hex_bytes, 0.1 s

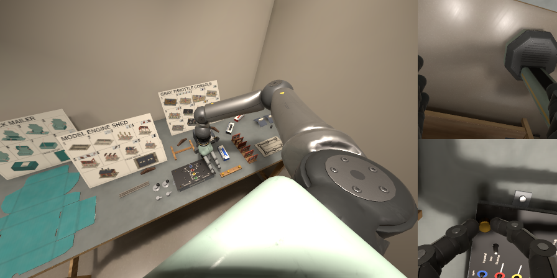R -23 684 450, 1 100 1, 62 0 -79, 11, tips 0 -18 144, 23 102 130, 0 10 147, -23 102 130. L -547 357 -134, 0 100 0, 82 0 57, 126, tips 0 76 145, 23 -74 147, 0 -74 147, -23 -74 147. Base. Head -34 49. Camera 741, 0 75 66, 100 0 0

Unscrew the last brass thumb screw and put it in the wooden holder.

7FF8038067DF7FF531FFF8008008008008008008007EE7F7800800800800800800800800800000800800800800800800800800800800800800800800800800800
